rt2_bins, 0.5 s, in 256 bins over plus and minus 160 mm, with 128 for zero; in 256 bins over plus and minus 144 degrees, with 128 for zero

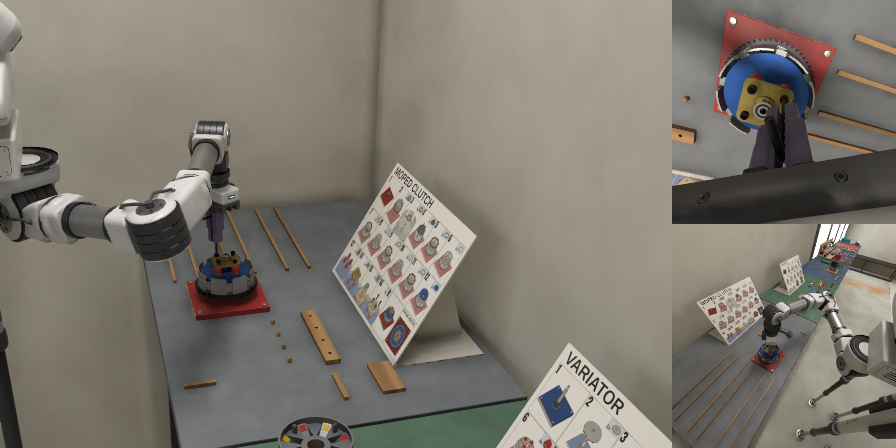R 608 47 148, 0 0 -100, -50 87 0, 4. Base. Camera 347 -1602 903, 28 87 -40, 95 -30 3

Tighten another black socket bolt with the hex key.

0 128 128 126 128 128 87 255 128 128 128
